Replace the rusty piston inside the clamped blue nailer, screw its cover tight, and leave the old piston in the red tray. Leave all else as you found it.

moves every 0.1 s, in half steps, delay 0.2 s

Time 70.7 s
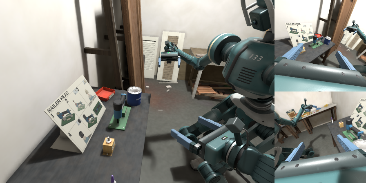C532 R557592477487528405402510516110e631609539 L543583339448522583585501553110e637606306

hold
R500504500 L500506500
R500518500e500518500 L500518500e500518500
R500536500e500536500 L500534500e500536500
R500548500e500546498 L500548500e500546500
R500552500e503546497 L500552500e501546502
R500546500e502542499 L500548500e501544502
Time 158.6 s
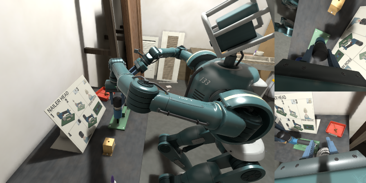C532 R492610469428567483477499597040e585585530 L481624417500600500400500495045e508564346

L500512500
L500512500500500500500
hold
hold
L498500500500500500500
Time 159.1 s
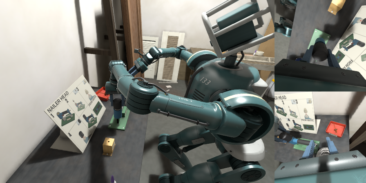C532 R492609469428567483477499597040e585585530 L481626417500600499400499494045e507565347

hold
hold
hold
L500506500500512500504
L502512500500526500500
L502512499500548500500
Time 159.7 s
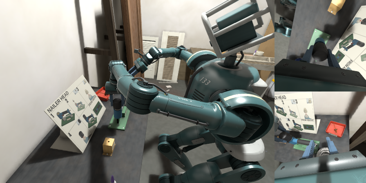C532 R492610469428567483477499597040e585585530 L481626417500600499400500494045e507565347

L502512499500572500500
L500512500500594500500
L500512500500608498500
L501506502500612498500
L502506500500612500500
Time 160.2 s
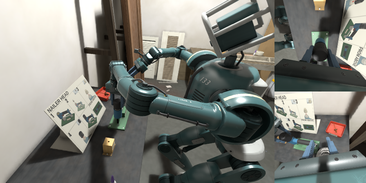C532 R492610469428567483477499597040e585585530 L481627416499600500411499545045e507567346

L502506500500612500500
L502506500500614500500
L502506500500614500500
L504506499500612500500
L502506499500612500500
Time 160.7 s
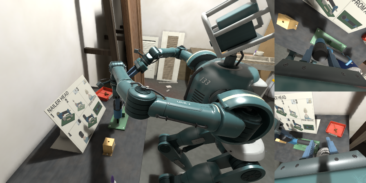C532 R492610469428567483477499597040e585585530 L481627417499600500494500600045e507569346

L502506499500612500500
L503506497500612500500
L503506497500612500500
L503506497500612500500
L501506494500612500500
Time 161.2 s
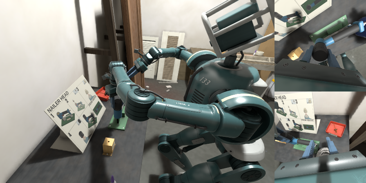C532 R492610469428567483477499597040e585585530 L481627417500600500583500556045e507571346

L501506494500614500500
L499506494500612502500
L499506494500612502500
L499506496500612502500
L497506495500612500500
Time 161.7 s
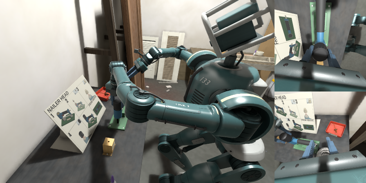C532 R492610469428567483477499597040e585585530 L481627417500600500590500456045e506573346

L497506495500612500500
L497506495500612502500
L497506497500614500500
L497506497500614500500
L497506497502612500500
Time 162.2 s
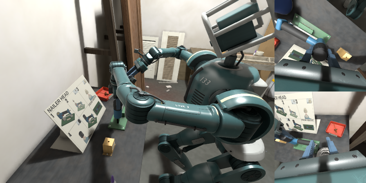C532 R492610469428567483477499597040e585585530 L482627417500600500508500400045e506574346

L496506499500612500500
L496506499500602500500
L496506499502566500500
L496506499502526500500
hold
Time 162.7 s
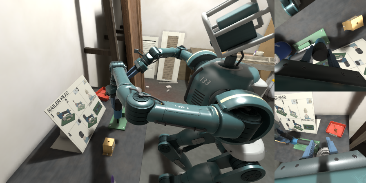C532 R492609469428567483477499597040e585585530 L481627416500600499419499441045e506575346

hold
L498502501500498500514
L498500501500492500500
L500500502502454500500
L500498500502412500500
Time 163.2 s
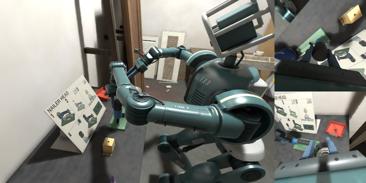C532 R492610469428567483477499597040e585585530 L481627416500600499413499451049e506575346

L500498500500392500500
L500500500500390500500
L500500500500388500500e500492498
L500500500500388500500
L500500500500388500500
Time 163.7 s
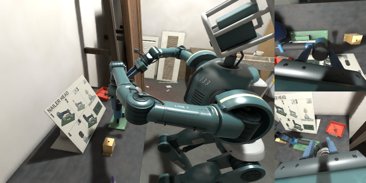C532 R492610469428567483477499597040e585585530 L481627417500600500470500405059e506574346

L500500500500388500500
L500498500500390500500
L500500500500390500500
L500502500500388500500
L500500500500388500500
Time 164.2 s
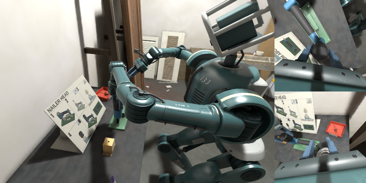C532 R492610469428567483477499597040e585584530 L481627416500600500567500425059e506573346

L500500500500388500500
L500500500500390500500e502486499
L500500500500390500500
L500498500500388500500
L500500500500388500500
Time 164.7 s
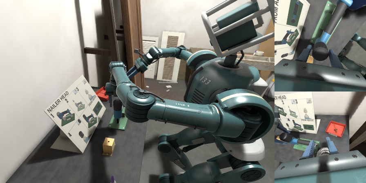C532 R492610469428567483477499597040e585585530 L481627416500600500598500520059e507571346

L500500500500388500500
L500500500500390500500
L500500500500388500500
L500500500500388500500
L500500500500388500500
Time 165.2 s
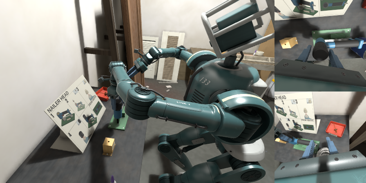C532 R492610469428567483477499597040e585585530 L481627417500600500533500594059e507569346

L500500500500388500500
L500500500500388500500
L500500500500390500500
L500500500500390500500
L500500500500390498500
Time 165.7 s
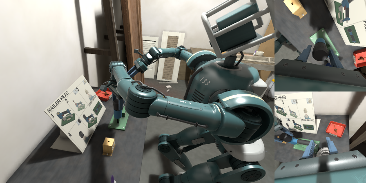C532 R492610469428567483477499597040e585585530 L481627416499600500435500576059e507567346

L500500500500396498500
L500500500500434500500
hold
L500500500500496500500
hold
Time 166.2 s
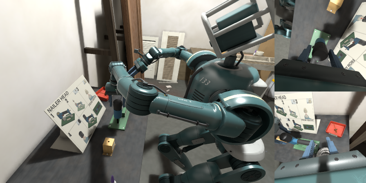C532 R492610469428567483477499597040e585585530 L481627416500600500400500496059e507566346

hold
L500500500500500500481
hold
hold
hold
L500500500500506500500
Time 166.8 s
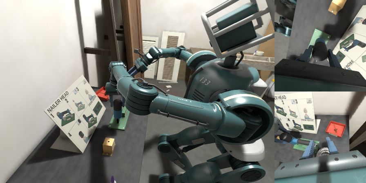C532 R492610469428567483477499597040e585585530 L481627416500600500400500494046e507565346

L500502500500532500500
L500502500500562500493
L500502500500586500504
L500502500500600500500
L500502500500606500500
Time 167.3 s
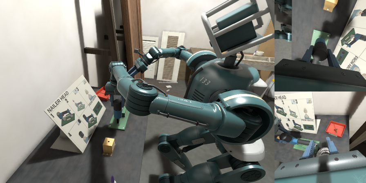C532 R492610469428567483477499597040e585585530 L481627416500600500402500518045e507566346

L500502500500606500500
L500502500500606500500
L500502500500606500500
L500502498500606500500
L500502498500606500500
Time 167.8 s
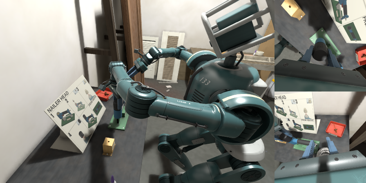C532 R492610469428567483477499597040e585585530 L481627417500600500458500591045e507569346

L500502498500606500500
L500502498500606500500
L500502498500606500500
L500502498500606500500
L500502498500606500500
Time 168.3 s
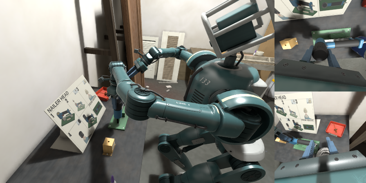C532 R492610469428567483477499597040e585585530 L481627417500600500553500585045e507571346

L500502498502606500500
L501502496502606500500
L501502496500606500500
L499502498500606500500
L499502498500606500500
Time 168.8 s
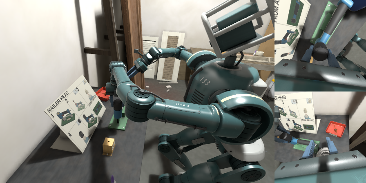C532 R492610469428567483477499597040e585585530 L481627417500600500600500502045e506572346

L499502498500606500500
L499502498500606500500
L499502498500606500500
L499502498500606500500
L499502498500606500500
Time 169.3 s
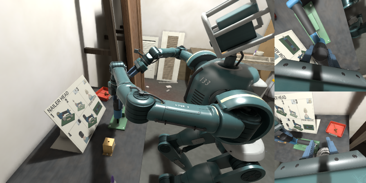C532 R492610469428567483477499597040e585585530 L481627417499600500556500417045e506573346

L499502498500606500500
L499502498500606500500
L498502500500606500500
L498502500500604500500
L498502500500598500500
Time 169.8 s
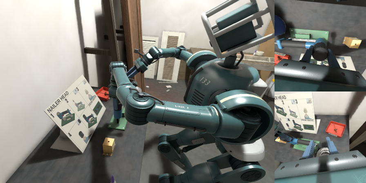C532 R492610469428567483477499597040e585585530 L481627417499600500462500408045e506574345

L498502500500562500500
L498502500500524500500
hold
hold
L498500500500498500514
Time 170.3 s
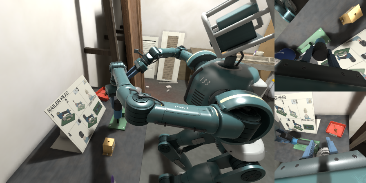C532 R492610469428567483477499597040e585585530 L481627417500600500413500452045e506575345

hold
hold
L502500500500500500500
L502500500500492500500
L500500500500454500500
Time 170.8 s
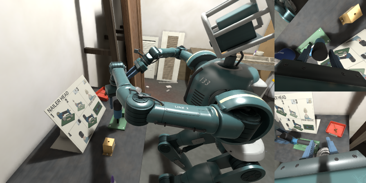C532 R492610469428567483477499597040e585585530 L481627416500600500413500451059e506575345

L500500500500412500500
L500500502500394500500e501488502
L500500502500388500500
L500498500500388500500
L500498498500388500500
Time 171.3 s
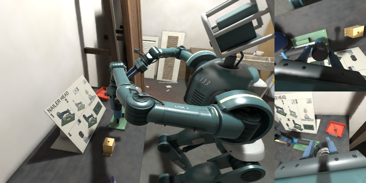C532 R492610469428567483477499597040e585585530 L481627416499600500450499413059e506574345

L500500500500388500500
L500502500500390500500
L500500500500390500500
L500500500502388500500
L500500500502388500500
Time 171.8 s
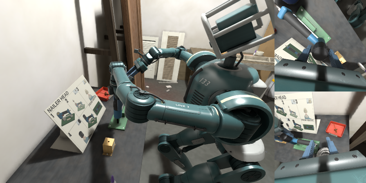C532 R492610469428567483477499597040e585586530 L481627416499600499550500413059e506573346

L500500500500388500500
L500500500500388500500
L500500500500390500500
L500500500500388500500
L500500500500388500500
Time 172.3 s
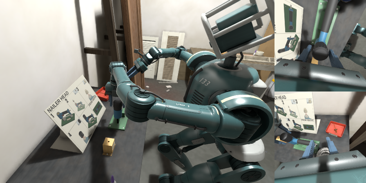C532 R492610469428567483477499597040e585586530 L481627417499600500600501499059e507572346

L500500500500388500500
L500500500500388500500
L500500500500388500500
L500500500500390500500
L500500500500390500500
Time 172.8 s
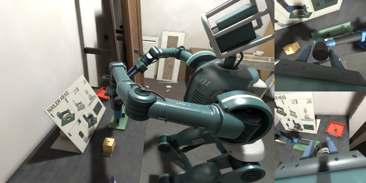C532 R492610469428567483477499597040e585586530 L481627416500600500551501586059e507570346

L500500500500388500500
L500500500500388500500
L500500500500390500500
L500500500500388500500
L500500500500388500500
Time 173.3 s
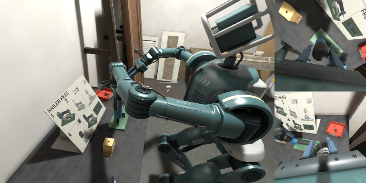C532 R492610469428567483477499597040e585586530 L481627416500600500452500588059e507569346

L500500500500388500500
L500500500500398500500
L500500500500436500500
L502500500500476500500
hold
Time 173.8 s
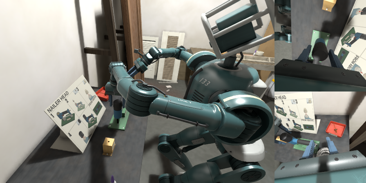C532 R492610469428567483477499597040e585586530 L481627416500600500400500505059e507566346

hold
L498500500500500500481
hold
L500500500
hold
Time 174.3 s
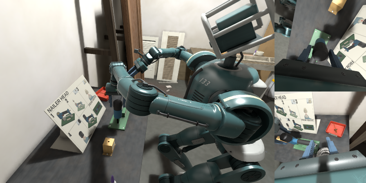C532 R492610469428567483477499597040e585586530 L481627416499600500400499494055e507566346

L500500500500506500500
L500500500500532500500
L500500500500564500493
L500500500500590500504
L500500500500604500500
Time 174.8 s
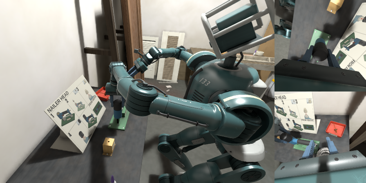C532 R492610469428567483477499597040e585586530 L481627416500600500400500504045e507566346

L500500500500610500500
L500500500500610500500
L500500500500610500500
L502500500500610500500
L502500499500610500500
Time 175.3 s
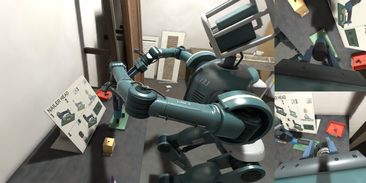C532 R491610469428567483477499597040e585586530 L481627417500600500444500583045e507569346

L502500499500612500500
L502500499500612500500
L500500498500610500500
L500500498500610500500
L501500496500612500500
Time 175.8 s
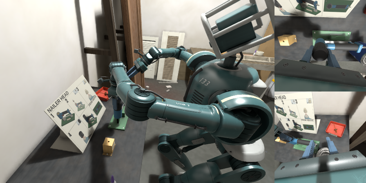C532 R491610469428567483477499597040e585586530 L481627417500600500543500590045e507571346

L501500496500612500500
L501500496500610500500e499500498
L501500496500610500500
L499500496500610500500
L499500496500612500500
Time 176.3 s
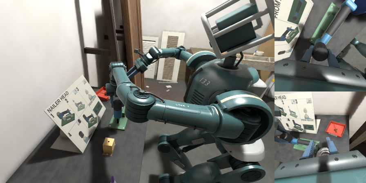C532 R491610470428567483477499597040e585585530 L481628417500600500599500510045e506572346

L499500496500610500500
L499500496500608500500
L499500498500610500500
L499500498500610500500
L497500497500610500500
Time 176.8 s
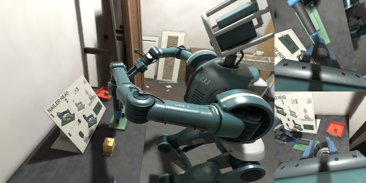C532 R492610469428567483477499597040e585585530 L481628417500600500560500420045e506573346

L497500497500610500500
L497500497500608500500
L498500500500596500500
L498500500500586500500
L498500500500582500500
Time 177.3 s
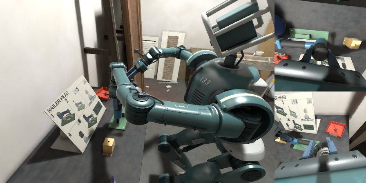C532 R492610469428567483477499597040e585585530 L481628417500600500463500407045e506574346

L498500500500574500500
L498500500500546500500
hold
L498500500500502500500
hold
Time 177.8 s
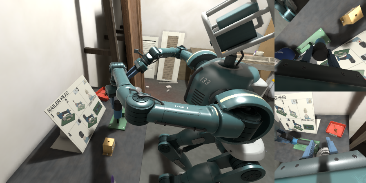C532 R492610469428567483477499597040e585585530 L481628416500600500413500451045e506575346

hold
L498500500500498500514
hold
L500498500
hold
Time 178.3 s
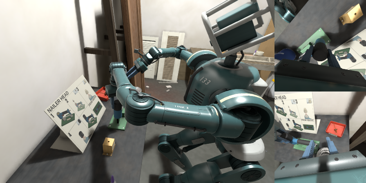C532 R492610469428567483477499597040e585585530 L481628416500600500413499452050e506575345

L502500500500492500500
L500500500500454500500
L500500500500412500500
L500500500500394500500
L500500500500390500500
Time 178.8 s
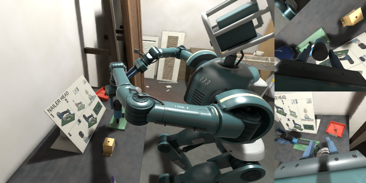C532 R492610469428567483477499597040e585585530 L481628416500600500421500439059e506575345

L500500502500388500500
L500500502500388500500
L500500500500388500500
L500500500500390500500e500492500
L500500500500388500500
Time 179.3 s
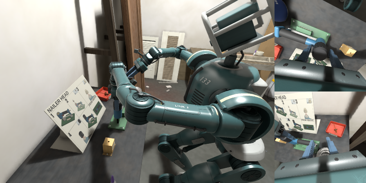C532 R492610469428567483477499597040e585585530 L481628417500600500511500401059e506574346

L500500500500390500500
L500500498500388500500
L500500498500388500500
L500500500500388500500
L500500500500388500500
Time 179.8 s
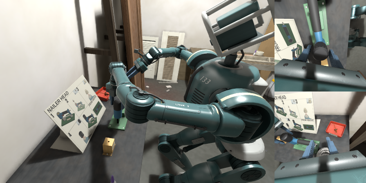C532 R492610469428567483477499597040e585584530 L481627416500600500591500459059e506573346

L500500500500390500500
L500500500500388500500e502488500
L500500500500388500500
L500498500500390500500
L500498500500388500500
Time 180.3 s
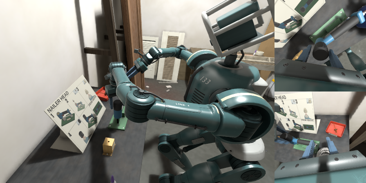C532 R492610469428567483477499597040e585585530 L481628416500600500582500558059e506571346

L500500500500388500500
L500502502500388500500
L500500500500388500500
L500500500500390500500
L500500500500388500500
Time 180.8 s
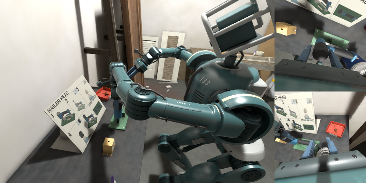C532 R492610469428567483477499597040e585585530 L481628416500600500491500600059e507570346

L500500500500386500500
L500500500500388500500
L500500500500388500500
L500500500500396498500
L500500500500434498500
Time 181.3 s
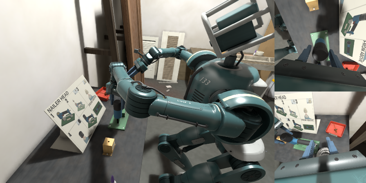C532 R492610469428567483477499597040e585585530 L481628416499600500410499543059e507568346

hold
hold
hold
L500500500500500500481
hold
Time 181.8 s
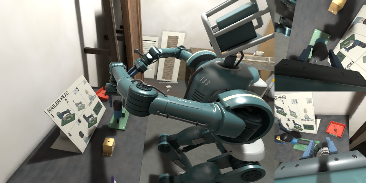C532 R492610469428567483477499597040e585585530 L481628416500600500400500495059e507567346

hold
hold
hold
hold
L500500500500518500494
L500500500500548502500
